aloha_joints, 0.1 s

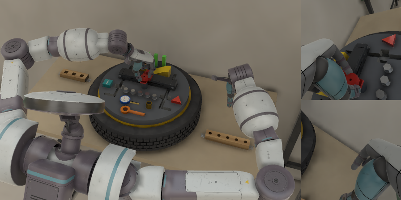R joints 147 80 -96 108 79 -69 30, 729 -478 238, 0 -1 -100, 100 0 0, 45, tips 22 13 153, 22 103 155, 9 55 93. L joints 136 34 -85 106 80 -65 33, 742 -58 233, 1 1 -100, -72 70 0, 17, tips 26 -32 153, 23 -83 154, 9 -56 79. Torso joints 261. Base. Camera -501 -511 1359, 68 23 -70, 32 -95 0
[2.371, 0.586, -1.489, 1.859, 1.399, -1.138, 0.568, 0.14, 0.026, -0.032, 0.153, 0.023, -0.083, 0.154, 0.009, -0.056, 0.079, 2.558, 1.392, -1.670, 1.886, 1.382, -1.207, 0.524, 0.38, 0.022, 0.013, 0.153, 0.022, 0.103, 0.155, 0.009, 0.055, 0.093, 0.261, 0.000, 0.000, 0.000]

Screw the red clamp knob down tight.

[2.370, 0.586, -1.488, 1.857, 1.402, -1.136, 0.561, 0.16, 0.026, -0.030, 0.153, 0.023, -0.086, 0.154, 0.009, -0.056, 0.079, 2.558, 1.392, -1.670, 1.886, 1.382, -1.206, 0.524, 0.38, 0.022, 0.013, 0.153, 0.022, 0.103, 0.155, 0.009, 0.055, 0.092, 0.261, 0.000, 0.000, 0.000]
